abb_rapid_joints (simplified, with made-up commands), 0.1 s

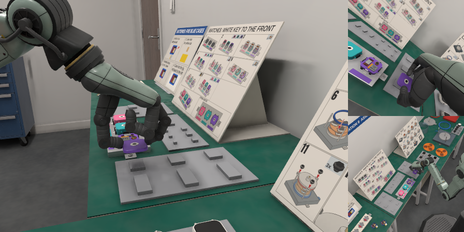R joints 7 3 109 17 -80 -28, 574 13 848, 0 0 -100, 93 37 0, 22, tips 23 27 129, 22 84 131, 8 52 77, -13 50 69. Torso joints 672. Camera 709 -461 1050, -12 95 -28, 99 12 -3
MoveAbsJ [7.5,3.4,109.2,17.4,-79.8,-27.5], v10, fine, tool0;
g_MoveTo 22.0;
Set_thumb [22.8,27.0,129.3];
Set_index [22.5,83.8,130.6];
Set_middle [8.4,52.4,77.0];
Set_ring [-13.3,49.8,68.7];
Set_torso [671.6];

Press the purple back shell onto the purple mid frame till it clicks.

MoveAbsJ [0.4,0.3,113.1,13.7,-78.9,-20.8], v400, fine, tool0;
g_MoveTo 7.0;
Set_thumb [23.6,42.1,123.8];
Set_index [25.0,68.1,124.4];
Set_middle [8.3,54.4,76.0];
Set_ring [-13.3,51.8,67.7];
